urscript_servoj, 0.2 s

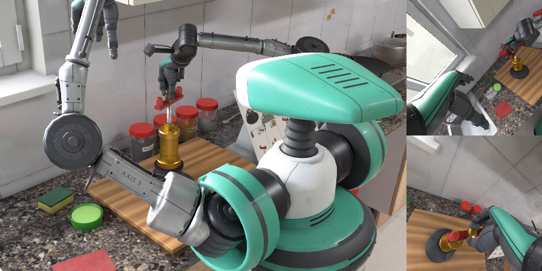R joints 121 36 -101 88 77 -86 74, 574 -155 373, 0 0 -100, 92 -38 0, 22, tips 15 28 125, 23 63 125, 6 65 125, -10 40 59, -21 40 54. L joints 125 38 -55 81 91 -115 30, 403 183 633, 0 -1 -100, -96 29 0, 96, tips 15 12 123, 21 -106 124, 4 -106 125, -13 -107 122, -28 -104 102. Torso joints 341. Base. Camera -457 780 972, 61 -64 -47, -71 -70 4
servoj([2.1070, 0.6219, -1.7676, 1.5411, 1.3481, -1.4949, 1.2852]) # right
rq_move(198) # right
set_thumb([0.015, 0.028, 0.125]) # right
set_index([0.023, 0.063, 0.125]) # right
set_middle([0.006, 0.065, 0.125]) # right
set_ring([-0.010, 0.040, 0.059]) # right
set_little([-0.021, 0.040, 0.054]) # right
servoj([2.1888, 0.6703, -0.9618, 1.4110, 1.5827, -2.0104, 0.5288]) # left
rq_move(0) # left
set_thumb([0.015, 0.012, 0.123]) # left
set_index([0.021, -0.106, 0.124]) # left
set_middle([0.004, -0.106, 0.125]) # left
set_ring([-0.013, -0.107, 0.122]) # left
set_little([-0.028, -0.104, 0.102]) # left
set_torso([0.341])
set_base([0.000, 0.000, 0.0000])

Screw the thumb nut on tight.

servoj([2.0476, 0.7444, -1.6899, 1.5733, 1.4418, -1.2872, 0.8045]) # right
rq_move(191) # right
set_thumb([0.015, 0.027, 0.125]) # right
set_index([0.024, 0.066, 0.125]) # right
set_middle([0.006, 0.067, 0.125]) # right
set_ring([-0.010, 0.041, 0.058]) # right
servoj([2.1876, 0.6700, -0.9628, 1.4087, 1.5816, -2.0089, 0.5267]) # left
set_base([0.000, 0.000, 0.0001])
